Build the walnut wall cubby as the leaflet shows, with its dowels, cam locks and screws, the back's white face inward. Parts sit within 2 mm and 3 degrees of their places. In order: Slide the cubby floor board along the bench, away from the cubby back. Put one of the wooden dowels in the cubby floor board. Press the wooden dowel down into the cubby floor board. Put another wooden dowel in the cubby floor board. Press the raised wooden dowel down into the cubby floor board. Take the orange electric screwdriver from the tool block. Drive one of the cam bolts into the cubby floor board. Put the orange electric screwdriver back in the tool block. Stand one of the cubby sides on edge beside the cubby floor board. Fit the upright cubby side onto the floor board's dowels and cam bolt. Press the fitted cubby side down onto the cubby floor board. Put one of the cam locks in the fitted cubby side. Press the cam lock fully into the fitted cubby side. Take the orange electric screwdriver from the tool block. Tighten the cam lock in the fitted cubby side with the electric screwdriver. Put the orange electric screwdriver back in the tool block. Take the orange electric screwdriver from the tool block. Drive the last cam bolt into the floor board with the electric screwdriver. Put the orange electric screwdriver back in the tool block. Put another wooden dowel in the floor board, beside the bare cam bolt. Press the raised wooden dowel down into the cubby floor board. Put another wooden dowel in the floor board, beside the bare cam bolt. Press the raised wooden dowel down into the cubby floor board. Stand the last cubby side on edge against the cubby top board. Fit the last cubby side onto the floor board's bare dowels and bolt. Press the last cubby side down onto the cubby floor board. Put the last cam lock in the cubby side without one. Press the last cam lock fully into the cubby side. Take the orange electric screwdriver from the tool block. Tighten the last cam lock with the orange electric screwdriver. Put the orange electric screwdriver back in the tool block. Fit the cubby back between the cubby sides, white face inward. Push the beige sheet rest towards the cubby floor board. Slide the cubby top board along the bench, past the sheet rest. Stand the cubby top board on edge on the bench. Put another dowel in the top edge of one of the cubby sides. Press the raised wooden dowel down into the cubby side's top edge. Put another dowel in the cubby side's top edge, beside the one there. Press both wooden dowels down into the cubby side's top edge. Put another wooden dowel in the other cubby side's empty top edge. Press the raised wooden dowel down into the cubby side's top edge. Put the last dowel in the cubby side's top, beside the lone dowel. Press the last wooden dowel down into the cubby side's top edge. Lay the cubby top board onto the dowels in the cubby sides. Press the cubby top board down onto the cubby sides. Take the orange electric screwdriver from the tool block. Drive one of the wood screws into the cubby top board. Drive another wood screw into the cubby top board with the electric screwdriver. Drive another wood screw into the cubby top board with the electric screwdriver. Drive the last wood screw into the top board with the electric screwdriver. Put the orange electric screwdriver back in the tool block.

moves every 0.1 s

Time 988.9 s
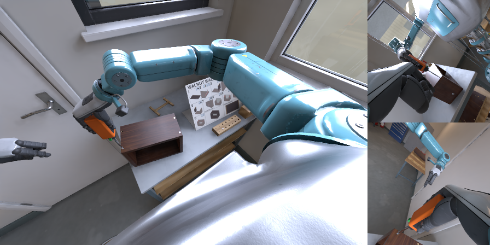C553 R431583308486599498403486478038t511512628i523565629m503564635e529543339 L387595290525593528408532477000t521456581i517452624m506457574e376552210 E466552

hold
hold
R500513502
hold
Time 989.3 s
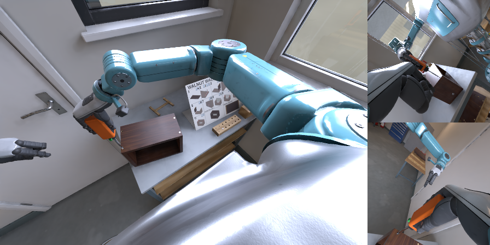C553 R431584308486599498403486478038t511512628i523565629m503564635e529543339 L387595290525593528408532477000t521456581i517452624m506457574e376552210 E466552

hold
R501513502
hold
R500513502
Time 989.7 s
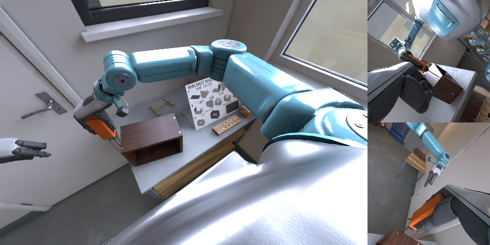C553 R431584308486599498403486478038t511512628i523565629m503564635e529543339 L387595290525593528408532477000t521456581i517452624m506457574e376552210 E466552

R500513502
hold
hold
R500513502
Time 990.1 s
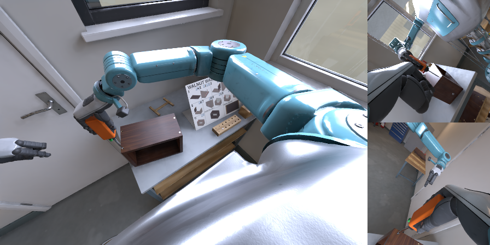C553 R431584308486599498403486478038t511512628i523565629m503564635e529543339 L387595290525593528408532477000t521456581i517452624m506457574e376552210 E466552

hold
R501513502
hold
R500513502
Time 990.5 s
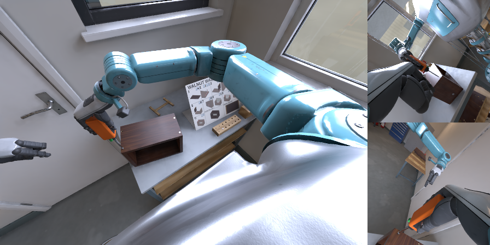C553 R431585308486599498403486478038t510512628i523565629m503564635e529543339 L387595290525593528408532477000t521456581i517452624m506457574e376552210 E466552

R500513502
hold
hold
R500513503
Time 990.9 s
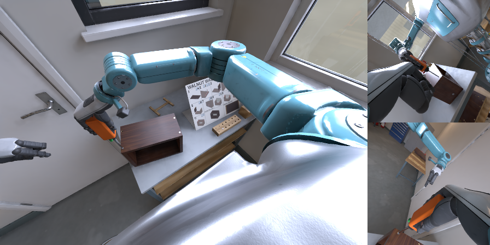C553 R431585308486599498403486478038t510512628i523565629m503564635e529544339 L387595290525593528408532477000t521456581i517452624m506457574e376552210 E466552

R501514503
hold
hold
R500514502
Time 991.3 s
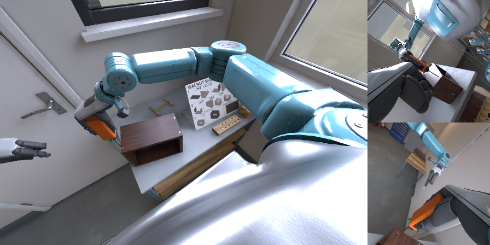C553 R431585308486599498404486478038t510512628i523565629m503564635e529544339 L387595290525593528408532477000t521456581i517452624m506457574e376552210 E466552

hold
hold
hold
R500514503
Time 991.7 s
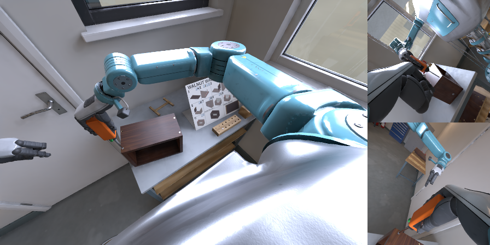C553 R431585308486599498404486478038t510512627i523565629m503564635e529544339 L387595290525593528408532477000t521456581i517452624m506457574e376552210 E466552

hold
hold
R501514502
hold
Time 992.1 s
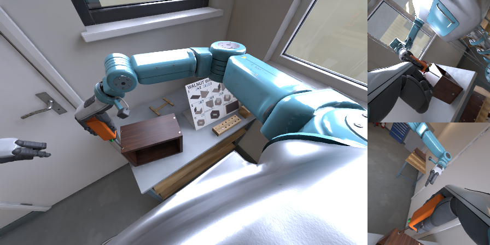C553 R431585308486599498404486478038t510512627i523565629m503564635e529544339 L387595290525593528408532477000t521456581i517452624m506457574e376552210 E466552

R500514503
R500514503
hold
hold
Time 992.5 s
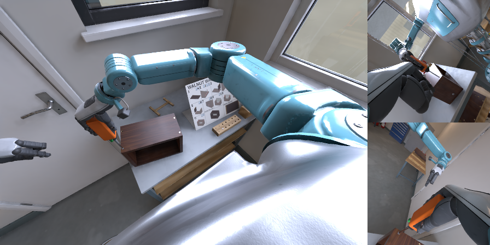C553 R431586308486599498404486478038t510512627i523565629m503564635e529544339 L387595290525593528408532477000t521456581i517452624m506457574e376552210 E466552

hold
hold
hold
hold
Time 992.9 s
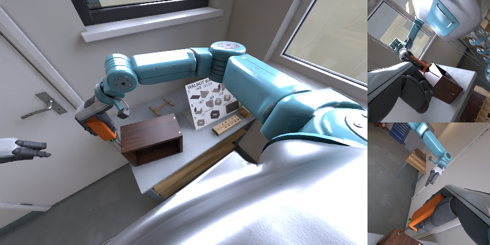C553 R431586308486599498404486478038t510512627i523565629m503565635e529544339 L387595290525593528408532477000t521456581i517452624m506457574e376552210 E466552

R501507502
R501501501500501500500
R500493500
R502485500
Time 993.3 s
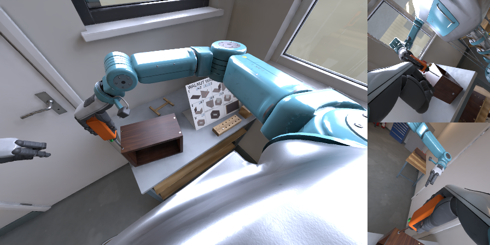C553 R432584308486599498403486478038t511512628i523565629m503564635e529544339 L387595290525593527408532476000t521456581i517452624m506457574e377552209 E466552

R513479503
R526480509500501500500
R539487516500502500500e542492508
R548495521500503500500e552495506
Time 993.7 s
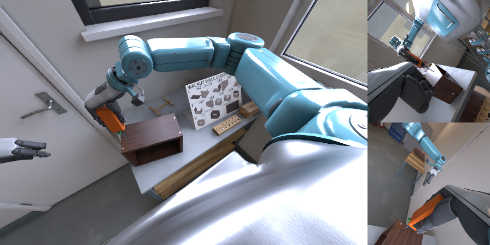C553 R444577313485599498403485480038t512512628i523565629m503564635e539540341 L387595290525593527408532476000t521456581i517452624m506457574e376552209 E466552

R552499522499503500500e557499502
R553499522499503500500e558500497
R553500521500503499500e557500493
R553499521500503499500e556500488
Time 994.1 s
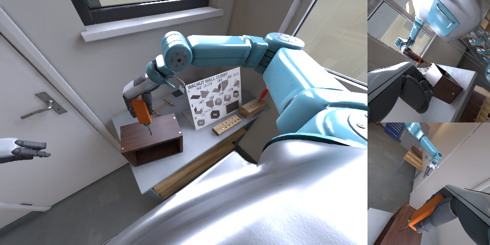C553 R466577322485599499402485485038t512512628i523565629m503564635e564540341 L387595290525593527408532476000t521456581i517452624m506457574e376552209 E466552

R552499522e555499484
R553499522499502500500e553498479
R553500522499503499500e552498475
R553499522500503499500
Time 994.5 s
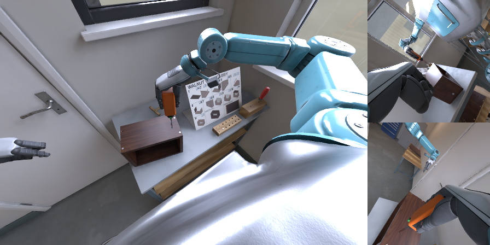C553 R488577331485599498402485489038t512512628i523565629m503564635e587540332 L387595290525593528408532476000t521456581i517452624m506457574e376552209 E466552

R552501522500503499500
R552504522500503500500
R551508522500503500500
R550514521
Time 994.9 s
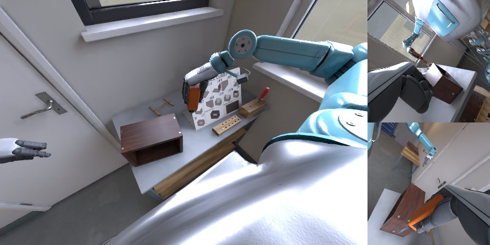C553 R507579339484599499402484492038t512512628i523565629m503564635e604538319 L387595290525593527408532476000t521456581i517452624m506457574e376552209 E466552

R548521520500502499500
R546526519500502499500
R545528518500502499500
R545528518500502500500
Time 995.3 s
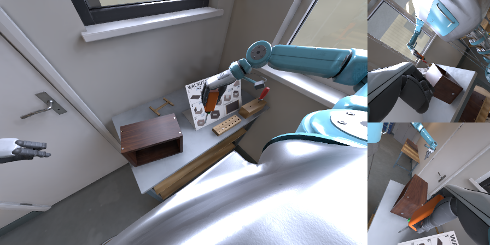C553 R529591349485599499401485495038t512512628i523565629m503564635e613536308 L387595290525593527408532476000t521456581i517452624m506457574e376552209 E466552

R545529518500503500500e509500487
R545529518e506503491
R545528519500502499500
R544528518500502499500
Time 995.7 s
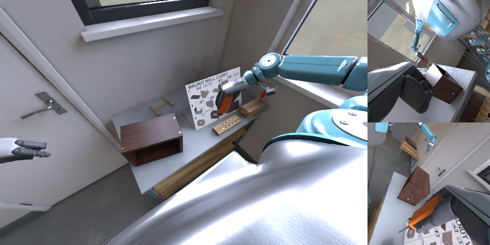C553 R548603357484599499401484499038t512512628i523565629m503564635e615537304 L387595290525593527408532476000t521456581i517452624m506457574e376552209 E466552

R541528516500502499500
R535528514501502499500
R523527510
R512525505
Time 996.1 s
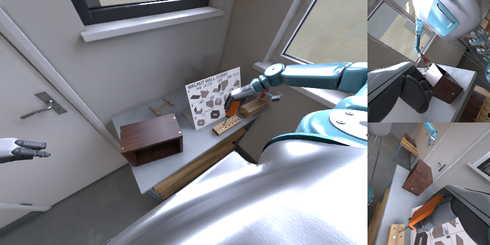C553 R560615362485599500401485501038t512512628i523565629m503564635e614538306 L387595290525593527408532476000t521456581i517452624m506457574e376552209 E466552

R504518501
R501511500
hold
hold
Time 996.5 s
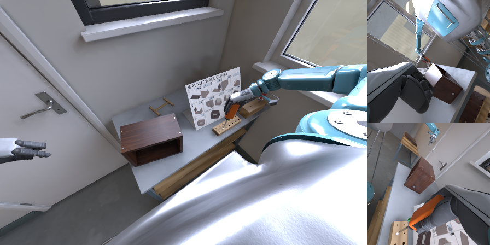C553 R561620362485599500401485501038t512512628i523565629m503564635e613539308 L387595290525593527408532476000t521456581i517452624m506457574e376552209 E466552

hold
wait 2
R499503500
R499507500500500499500
R499508500
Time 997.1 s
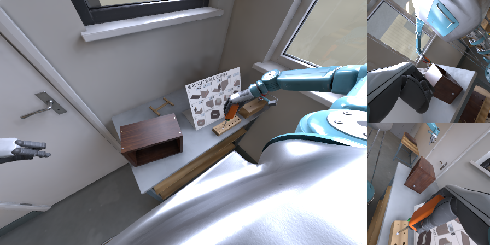C553 R561621362486599500401486501038t512512628i523565629m503564635e612540309 L387595290525593527408532476000t521456581i517452624m506457574e376552209 E466552

R500506500
R500505500
R500506500
R500505500
